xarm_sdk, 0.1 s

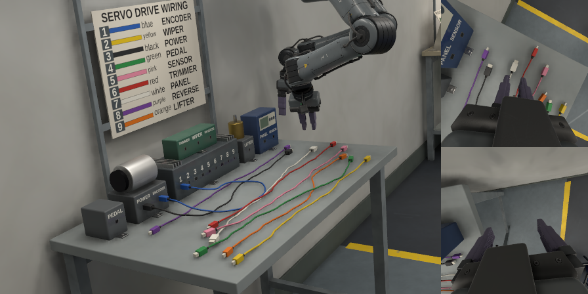R 221 -238 907, 9 -2 -100, -29 -96 -1, 94. L 93 100 925, -3 -42 -91, -100 6 0, 22. Base. Camera -197 2014 1411, 29 -92 -27, -96 -27 -11
right.set_servo_cartesian([221.3, -238.4, 907.1, -179.5, -5.4, -17.2])
right.set_gripper_position(850)
left.set_servo_cartesian([93.0, 100.2, 925.1, -179.9, -24.6, -93.7])
left.set_gripper_position(196)
base.move(0.0, 0.0, 0.0)

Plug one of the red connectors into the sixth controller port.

right.set_servo_cartesian([221.2, -238.4, 907.2, -179.4, -5.4, -17.2])
left.set_servo_cartesian([64.6, 59.9, 910.4, -179.9, -24.7, -100.0])
